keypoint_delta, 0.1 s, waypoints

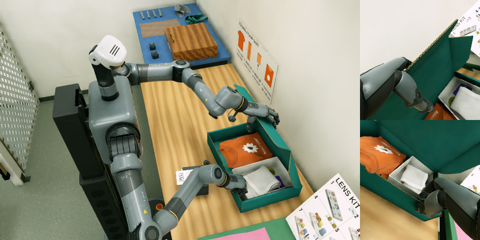R 176 1140 732, 7 100 2, 97 -8 21, 0, tips 17 39 123, 24 53 125, 6 54 124, -13 56 121. L 294 900 882, 29 96 -1, -96 29 5, 89, tips 18 7 122, 28 -93 126, 6 -105 124, -18 -105 121. Base. Camera 1214, -4 69 72, 100 6 0

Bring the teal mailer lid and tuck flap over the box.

R501499500500500500500500500t504518493i500493497m500495498r500497499 L521490500502498499494502501t500499500i499504501m500501501r501501500 B500500500
